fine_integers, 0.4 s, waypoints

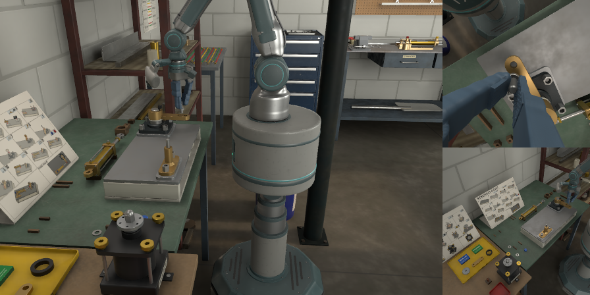R 379 23 998, -1 0 -100, 68 73 -1, 10. Base. Camera 56 1380 1441, 11 -91 -41, -99 -12 0
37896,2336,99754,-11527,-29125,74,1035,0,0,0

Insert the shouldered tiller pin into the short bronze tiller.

37102,2807,99641,-11525,-29135,79,0,-5,-46,-1
